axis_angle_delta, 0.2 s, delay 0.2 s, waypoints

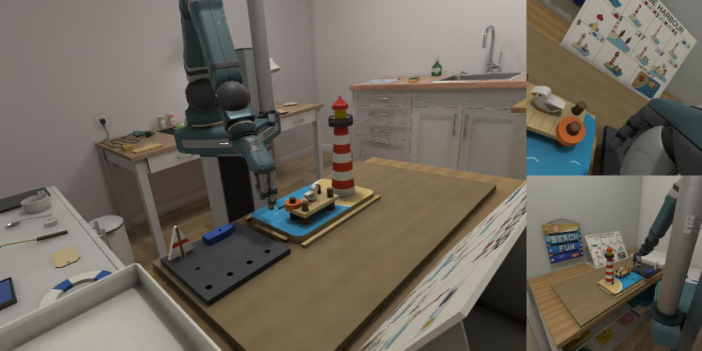R 422 343 955, -2 0 -100, 76 65 -1, 24, tips 15 20 124, 15 74 125, 6 43 74. Base. Camera 1003 603 1239, -86 -39 -34, -37 92 -12

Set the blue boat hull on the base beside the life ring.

position: 2.1 -3.5 -0.6; rotation: -0.47 -0.52 0.71 15.8; thumb: 0.0 -0.1 0.0; index: 0.0 -0.1 0.0; middle: 0.0 0.0 0.0
base: 0.0 0.0 0.0
